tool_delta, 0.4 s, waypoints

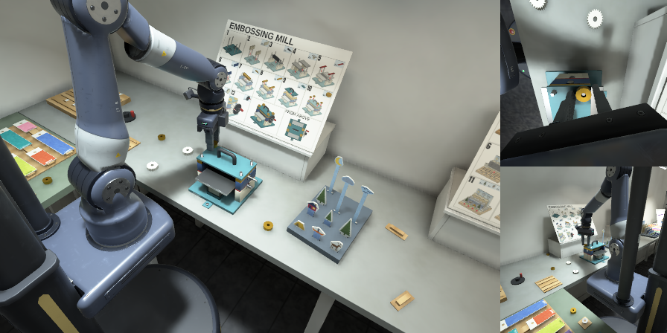R -83 587 763, 0 100 1, 28 -1 96, 35. Base. Camera 702, 3 66 75, 100 -5 0

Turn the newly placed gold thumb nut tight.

R500500500500501431500 B500500500
